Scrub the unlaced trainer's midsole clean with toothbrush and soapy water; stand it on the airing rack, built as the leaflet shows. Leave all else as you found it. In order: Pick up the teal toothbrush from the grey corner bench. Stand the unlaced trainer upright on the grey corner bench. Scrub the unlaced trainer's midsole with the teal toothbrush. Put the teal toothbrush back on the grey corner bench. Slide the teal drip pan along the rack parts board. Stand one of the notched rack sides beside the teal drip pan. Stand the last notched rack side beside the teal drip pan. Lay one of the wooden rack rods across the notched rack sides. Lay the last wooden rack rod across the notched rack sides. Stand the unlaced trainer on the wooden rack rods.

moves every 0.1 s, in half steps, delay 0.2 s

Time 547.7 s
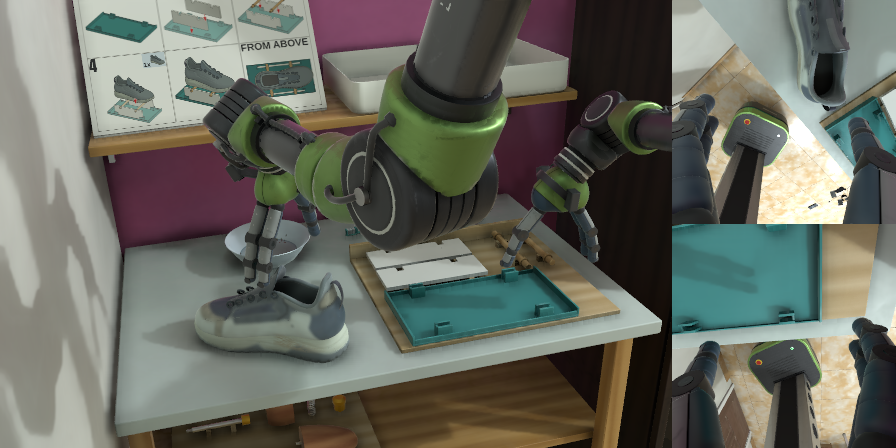C524 R579638516494600504598505522126t500425646i512574647m488574647e619559437 L474614483498600507550495587126t500575645i512426647m488426647e513553391

R500498498 L500498498
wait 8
R498500498502498500500t500501500i500499500m500499500 L503500496502502500500t500499500i500501500m500501500
R491500493513492496500t500509500i500491500m500491500 L507506495507506507500t500491500i500509500m500509500
R480500485525484491500t500512500i500488500m500488500 L515514494512514514500t500488500i500512500m500512500
R469500475544476486500t500511499i500489499m500489499 L523522491518528527500t500489500i500511500m500511500
R460502470557468482500t500510499i500490499m500490499 L528528490523542540500t500489500i500511500m500511500
R458502468566462477500t500511500i500489500m500489500 L530530488519554551500t500489500i500511500m500511500
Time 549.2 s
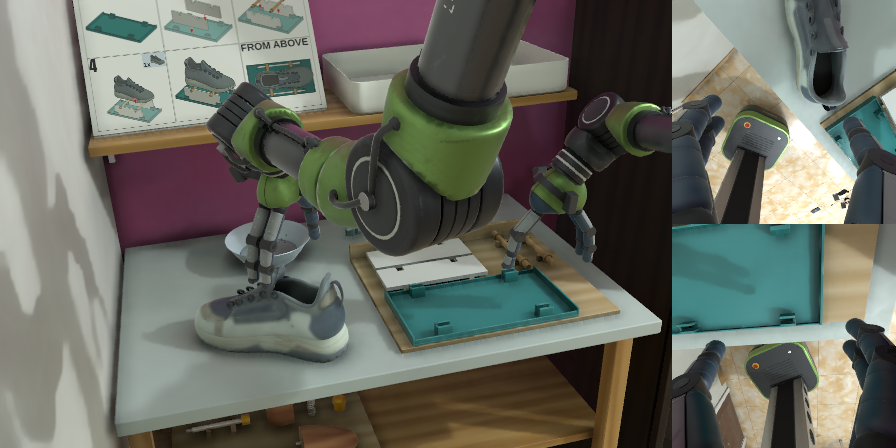C524 R578639516495600507597503524120t500431646i512568647m488568647e619559434 L475615483497600508552495585121t500570646i512432647m488432647e514554389

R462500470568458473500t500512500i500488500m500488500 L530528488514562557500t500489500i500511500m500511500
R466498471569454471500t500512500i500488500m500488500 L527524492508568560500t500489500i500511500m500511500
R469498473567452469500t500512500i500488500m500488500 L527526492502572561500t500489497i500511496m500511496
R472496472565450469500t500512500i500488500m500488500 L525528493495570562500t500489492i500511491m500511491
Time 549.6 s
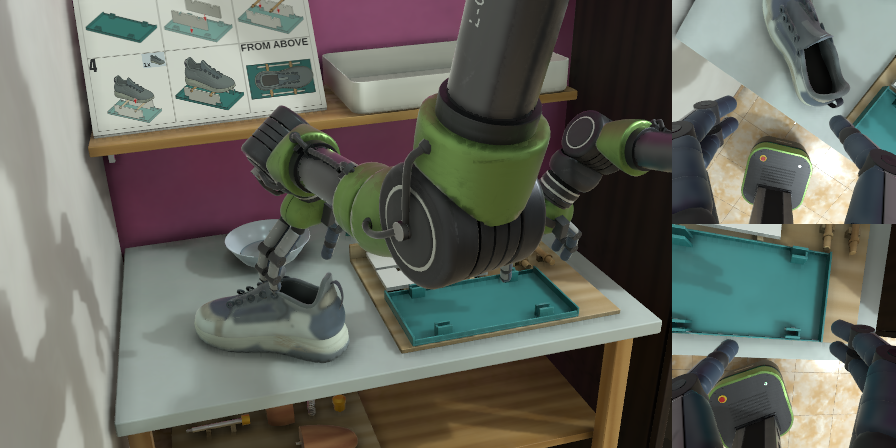C524 R572639512501593538590483539092t500445645i512554647m488554647e624560422 L479619482478595522571500570092t500555646i512446647m488446647e521557381

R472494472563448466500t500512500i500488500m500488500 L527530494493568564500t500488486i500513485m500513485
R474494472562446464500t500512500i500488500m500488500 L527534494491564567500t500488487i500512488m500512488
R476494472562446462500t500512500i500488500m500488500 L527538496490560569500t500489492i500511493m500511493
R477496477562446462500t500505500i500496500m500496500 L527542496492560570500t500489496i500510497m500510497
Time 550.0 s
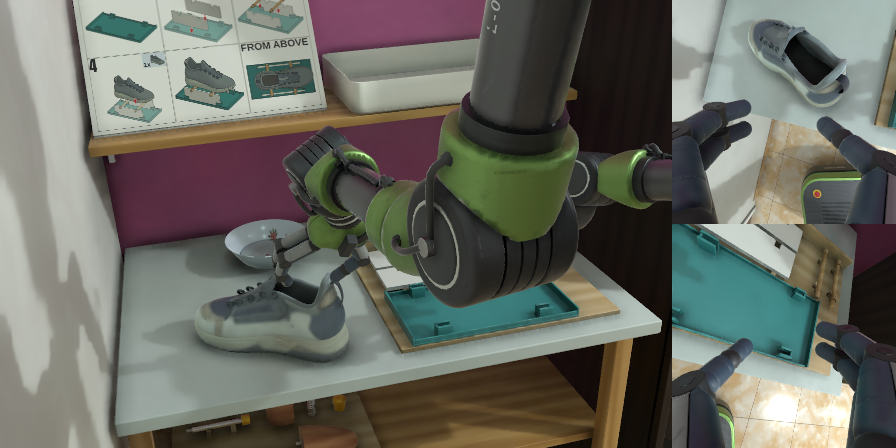C524 R566638508500568573568446549059t500462646i512537647m488537647e630559415 L483625481456581537589533532058t500539638i512464638m488464638e526558376

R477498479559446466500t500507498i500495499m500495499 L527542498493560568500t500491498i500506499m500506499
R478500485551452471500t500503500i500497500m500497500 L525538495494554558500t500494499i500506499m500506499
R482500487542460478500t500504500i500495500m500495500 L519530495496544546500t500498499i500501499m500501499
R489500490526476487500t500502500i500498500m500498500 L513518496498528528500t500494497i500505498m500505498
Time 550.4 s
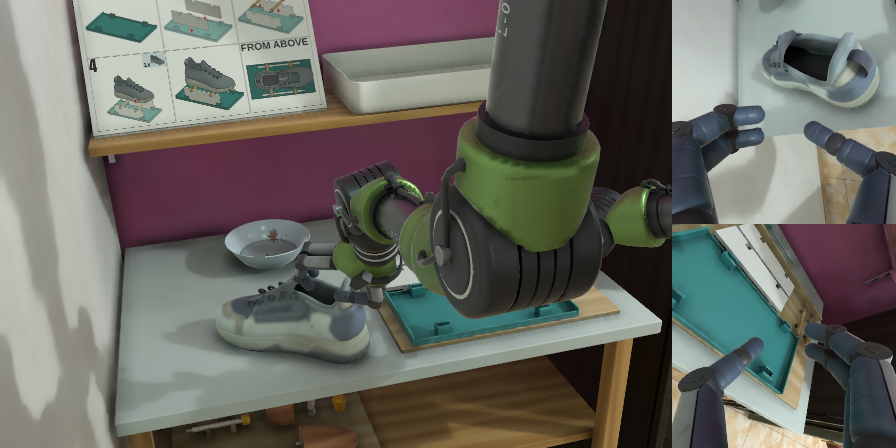C524 R562637505486539591539418542039t500472645i512528646m488528646e635558414 L487631481442563552574568500032t500525630i512476631m488476631e529559372

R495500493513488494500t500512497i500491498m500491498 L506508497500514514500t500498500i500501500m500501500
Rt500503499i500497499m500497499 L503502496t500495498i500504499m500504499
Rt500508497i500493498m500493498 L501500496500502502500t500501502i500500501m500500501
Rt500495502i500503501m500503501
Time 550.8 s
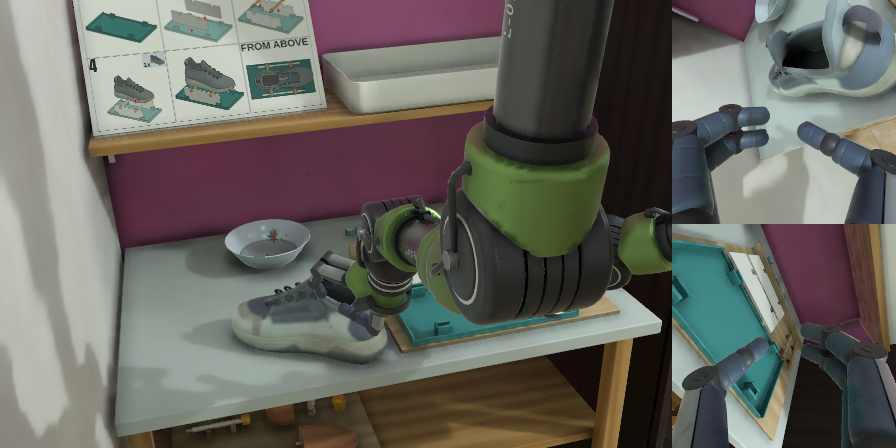C524 R559637503473524593524408531028t500478644i512523646m488523646e636558414 L489635481442552563557581486023t500520628i512480629m488480629e530559370

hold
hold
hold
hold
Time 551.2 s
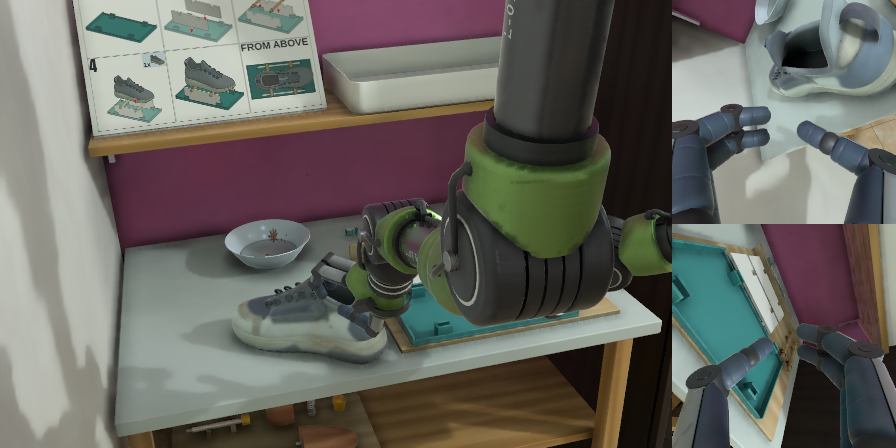C524 R559637503473524593523408531023t500480644i512520645m488520645e636558414 L489635480442551563556582485023t500520629i512480630m488480630e530559370

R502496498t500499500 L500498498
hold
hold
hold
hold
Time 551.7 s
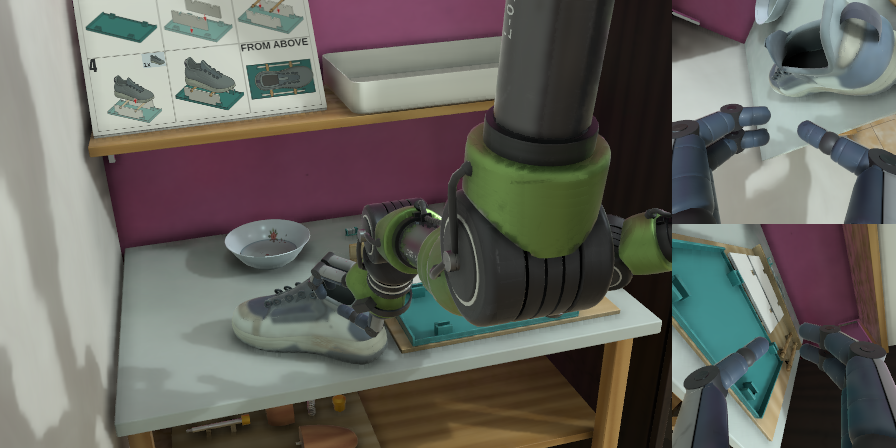C524 R559637503473524593524408531030t500476645i512523646m488523646e636558414 L489635480442552563556582485024t500521630i512480630m488480630e530559370

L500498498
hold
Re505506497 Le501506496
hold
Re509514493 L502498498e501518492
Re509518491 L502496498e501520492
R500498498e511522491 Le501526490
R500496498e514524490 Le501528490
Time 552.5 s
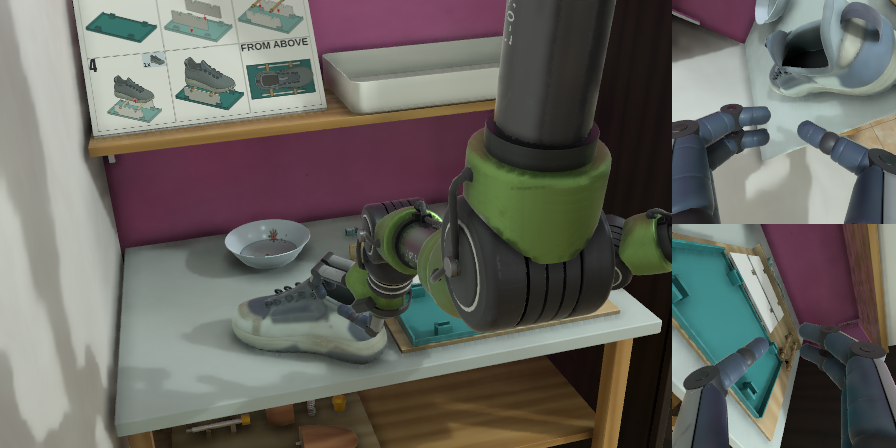C524 R559637503473524593523408531030t500476645i512523646m488523646e636559414 L489635480442552563556582485024t500521630i512480630m488480630e530560369

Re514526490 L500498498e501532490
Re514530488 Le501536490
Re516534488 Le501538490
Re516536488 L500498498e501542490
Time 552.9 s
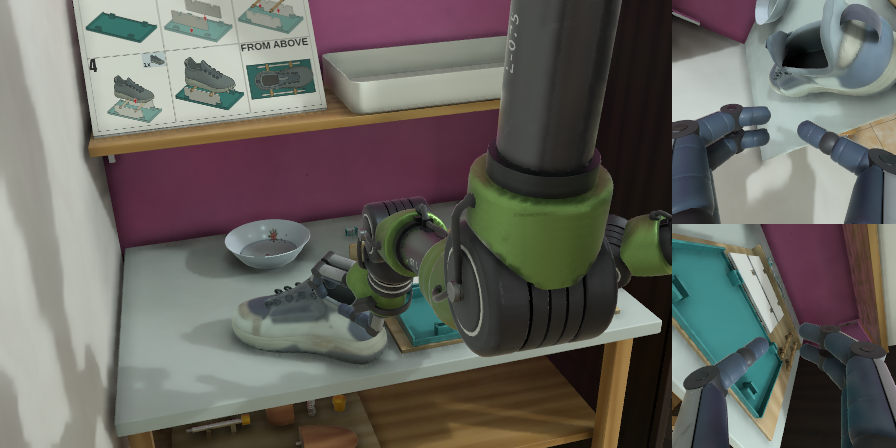C524 R559636503473524593524408531030t500476645i512523646m488523646e638563412 L489634480442552563556581485024t500521630i512480630m488480630e530565368

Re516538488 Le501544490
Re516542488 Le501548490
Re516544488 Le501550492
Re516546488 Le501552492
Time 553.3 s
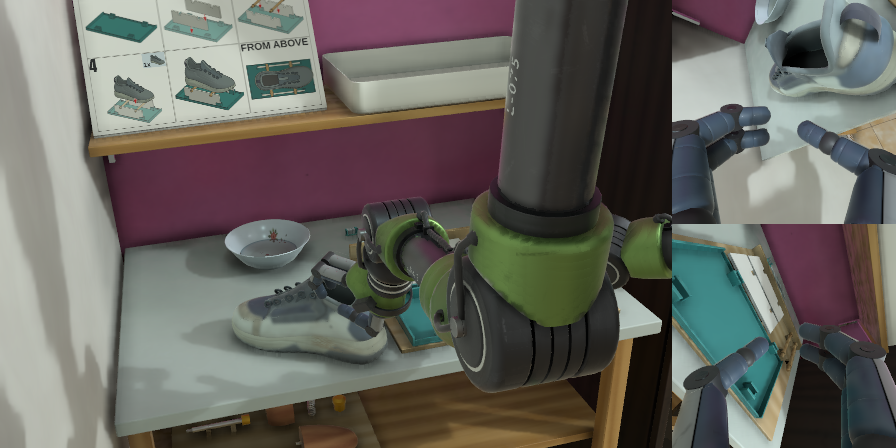C524 R559636503473524593524408531030t500476645i512523646m488523646e641569410 L489635480442552563556581485024t500521630i512480630m488480630e531572366

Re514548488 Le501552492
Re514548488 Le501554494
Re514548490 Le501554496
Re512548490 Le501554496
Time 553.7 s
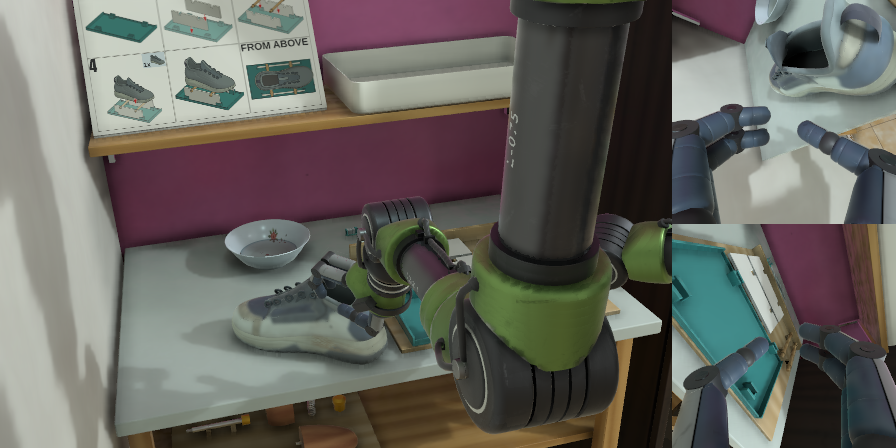C524 R559636503473524593524408531030t500476645i512523646m488523646e643576408 L489634480442552563556581485024t500521630i512480630m488480630e531580364

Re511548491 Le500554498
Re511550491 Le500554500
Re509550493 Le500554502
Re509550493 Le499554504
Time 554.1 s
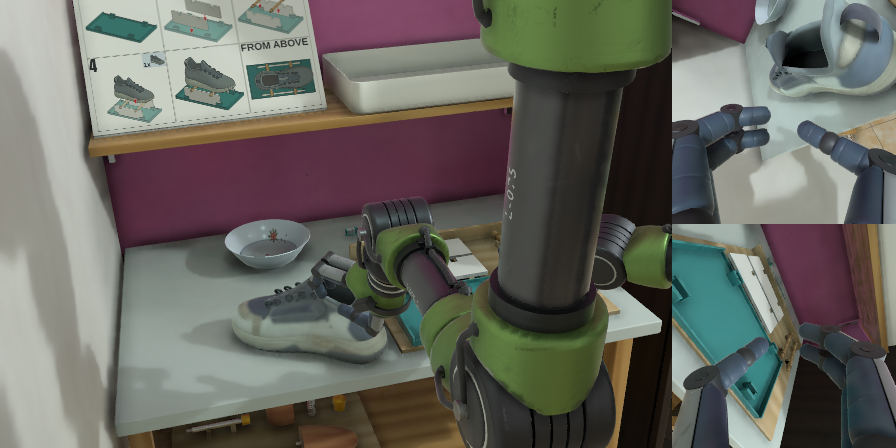C524 R559636503473524593524408531030t500476645i512523646m488523646e646585407 L489634480442552563556581485024t500521630i512480630m488480630e531589364

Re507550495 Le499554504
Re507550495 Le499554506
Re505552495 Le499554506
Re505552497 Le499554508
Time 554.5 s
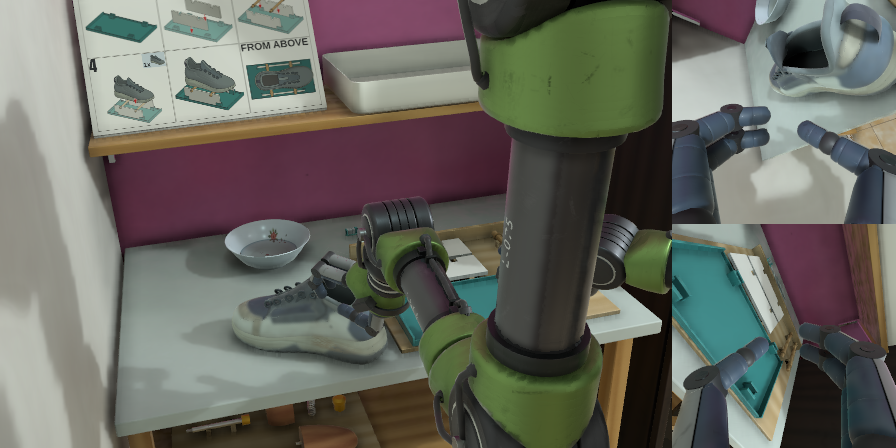C524 R559636503473524593524408531030t500476645i512523646m488523646e647593406 L489634480442552563556581485024t500521630i512480630m488480630e531598364

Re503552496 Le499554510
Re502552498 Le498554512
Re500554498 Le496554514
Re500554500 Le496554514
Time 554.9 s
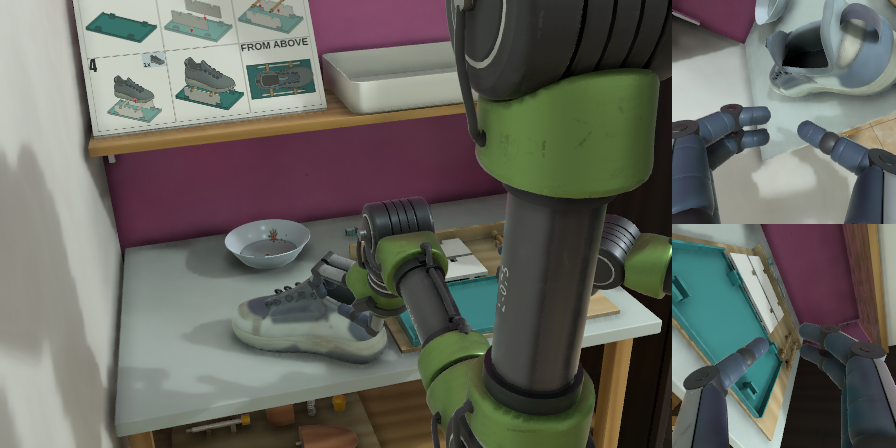C524 R559636503473524593524408531030t500476645i512523646m488523646e648602405 L489634480442552563556581485024t500521630i512480630m488480630e531607365

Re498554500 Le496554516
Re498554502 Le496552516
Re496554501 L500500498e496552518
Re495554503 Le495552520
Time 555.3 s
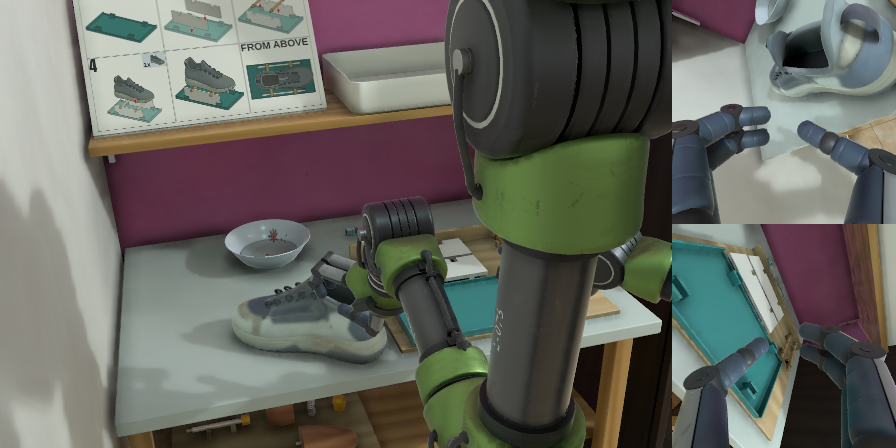C524 R559636503473524593523408531030t500476645i512523646m488523646e648611405 L489634480442552563556581485024t500521630i512480630m488480630e530616367

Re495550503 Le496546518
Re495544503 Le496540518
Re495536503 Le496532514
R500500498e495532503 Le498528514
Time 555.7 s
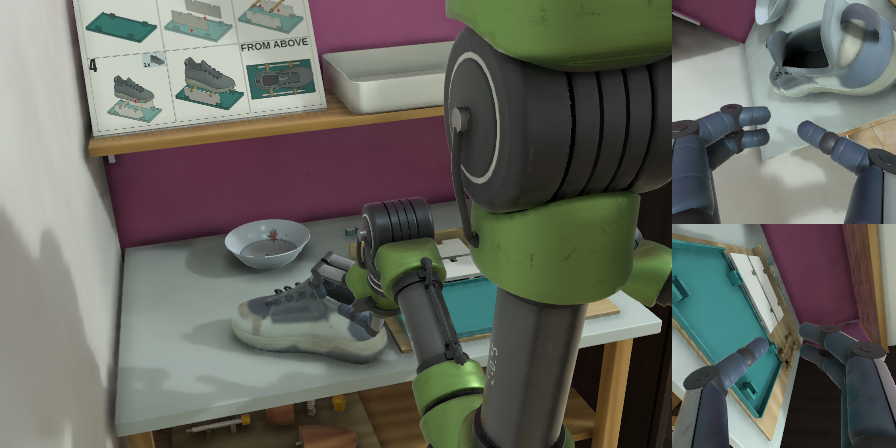C524 R559636503473524593524408531030t500476645i512523646m488523646e647620406 L489634480442552563556581485024t500521630i512480630m488480630e530624370

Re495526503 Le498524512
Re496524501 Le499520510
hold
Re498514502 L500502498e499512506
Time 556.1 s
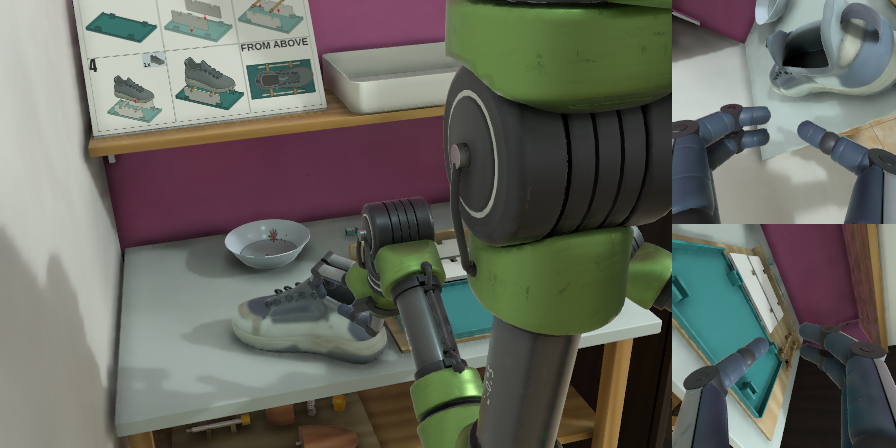C524 R559636503473524593524408531030t500476645i512523646m488523646e646625406 L489634480442552563556581485024t500521630i512480630m488480630e529629372

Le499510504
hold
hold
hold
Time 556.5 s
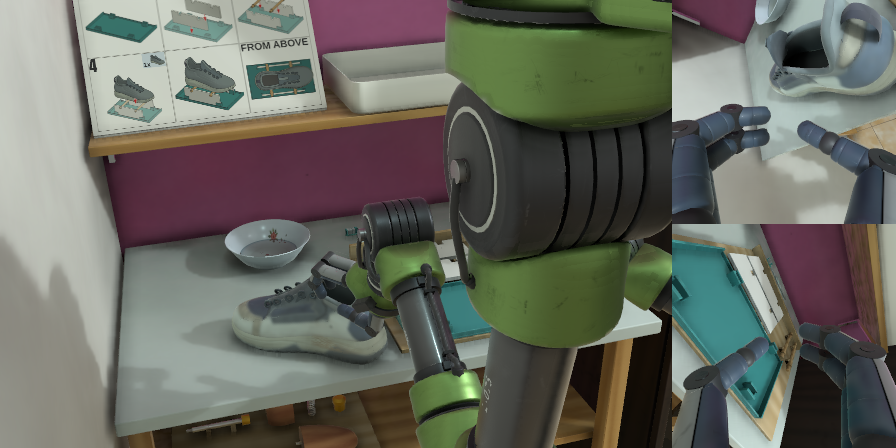C524 R559636503473524593524408531030t500476645i512523646m488523646e646628407 L489635480442552563556581485024t500521630i512480630m488480630e529632373

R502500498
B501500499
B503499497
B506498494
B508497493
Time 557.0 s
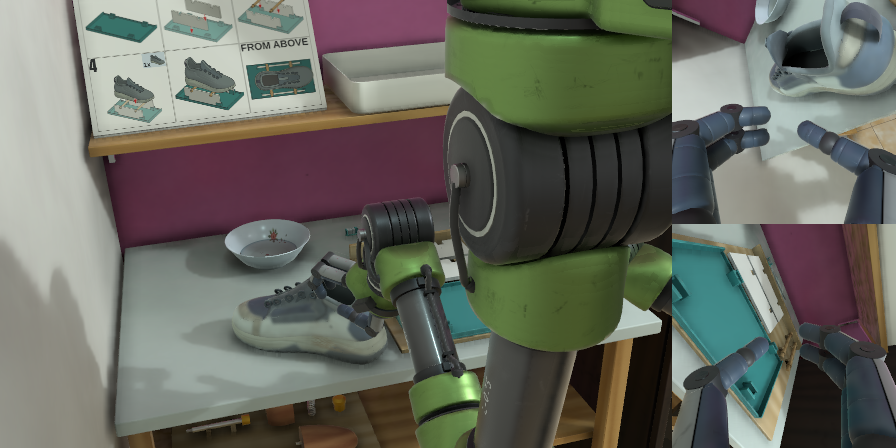C524 R560636503473524593524408531030t500476645i512523646m488523646e646628407 L489635480442552563556582485024t500521630i512480630m488480630e529632374

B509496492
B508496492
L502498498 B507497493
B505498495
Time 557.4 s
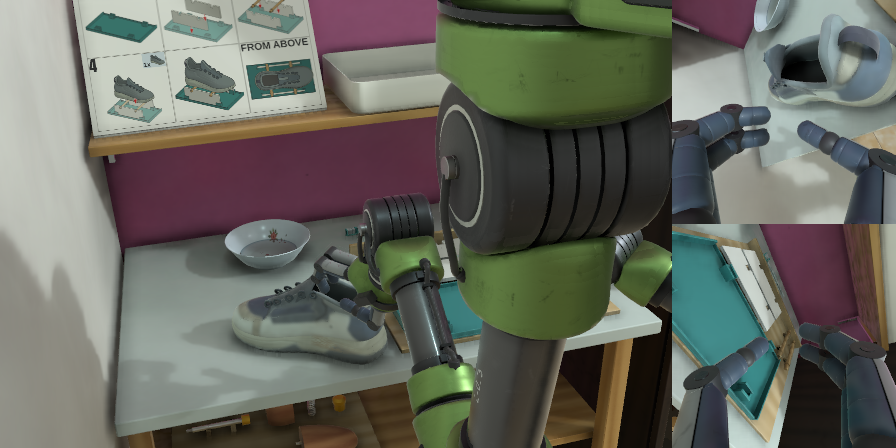C524 R561636507475524594524408530030t500476645i512523646m488523646e645628409 L490635486443552564556581484024t500521630i512480630m488480630e528632378

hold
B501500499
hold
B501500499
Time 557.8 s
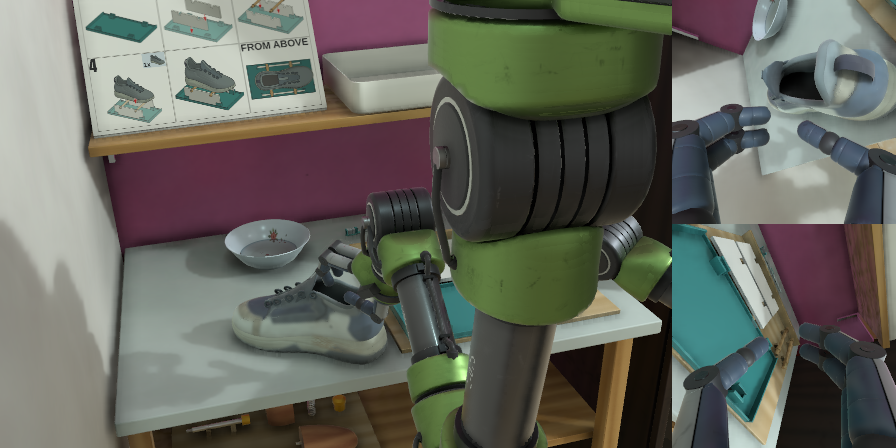C524 R563637510476524594525408530030t500476645i512523646m488523646e646628410 L492635490444552565555582483024t500521630i512480630m488480630e528632381

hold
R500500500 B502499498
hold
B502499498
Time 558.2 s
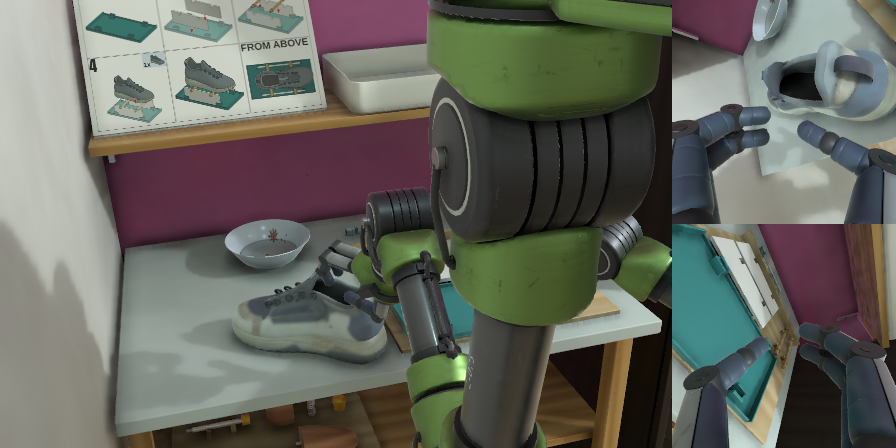C524 R563636510476524594525408530030t500476645i512523646m488523646e645628410 L492635490444552565555582483024t500521630i512480630m488480630e528632382

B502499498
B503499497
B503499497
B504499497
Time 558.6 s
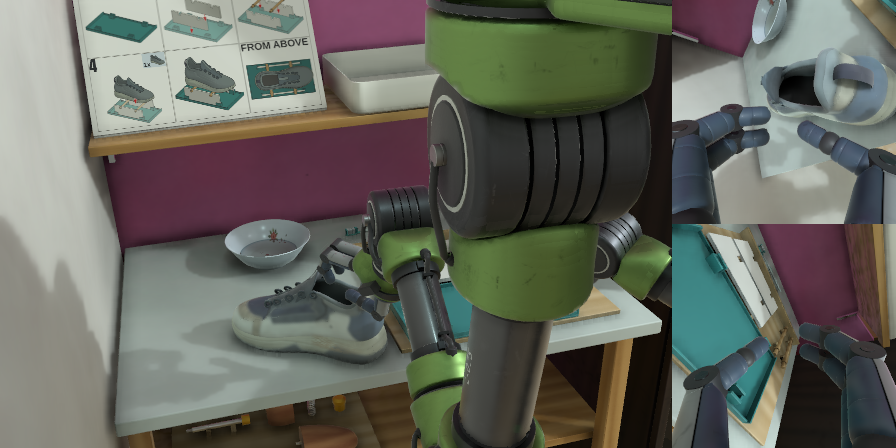C524 R564637511477524594525408530030t500476645i512523646m488523646e645628411 L493635491445552565555582482024t500521630i512480630m488480630e527632383

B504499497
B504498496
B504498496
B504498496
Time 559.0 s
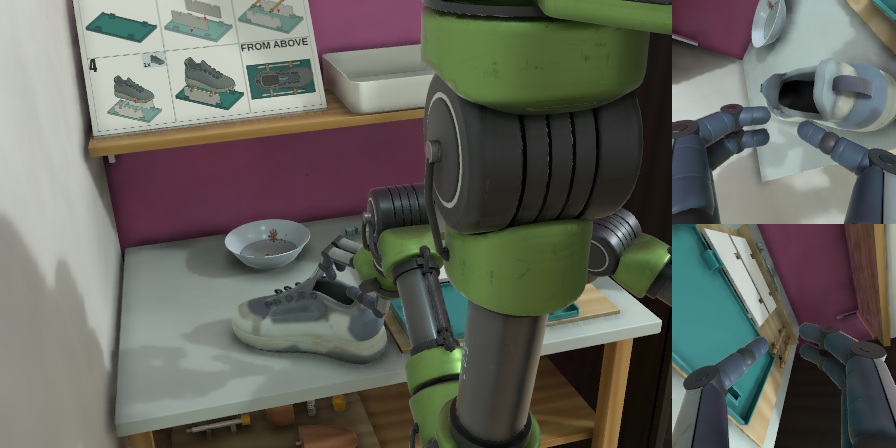C524 R564637513478524594525408529030t500476645i512523646m488523646e645628412 L493635494445552566555582482024t500521630i512480630m488480630e527632385

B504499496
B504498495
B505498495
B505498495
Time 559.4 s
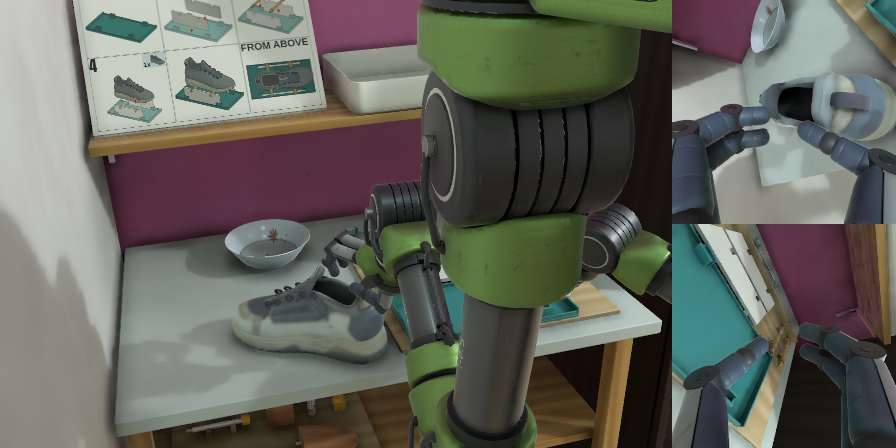C524 R566637515479524595526408529030t500476645i512523646m488523646e645628413 L494635497446552567555582481024t500521630i512480630m488480630e527632388

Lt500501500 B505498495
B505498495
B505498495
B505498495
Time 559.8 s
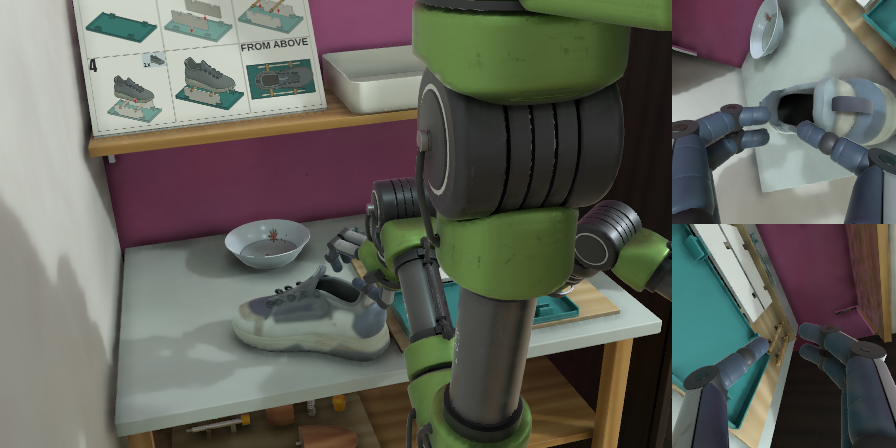C524 R567637517480524595526408529030t500476645i512523646m488523646e645628414 L495635500447552567555581480023t500520629i512480630m488480630e526632391

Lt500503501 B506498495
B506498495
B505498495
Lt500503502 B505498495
